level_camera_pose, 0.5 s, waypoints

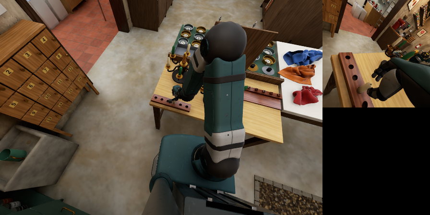R 100 765 452, 0 100 0, -17 0 98, 29, tips 15 25 124, 24 69 126, 6 69 125. Base. Camera 886, 0 90 43, 100 0 0
R525691363500600500483500598029t500500500i500500500m500500500 B500500500

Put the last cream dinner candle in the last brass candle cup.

R525704363500600500483500599029i500501500m500501500
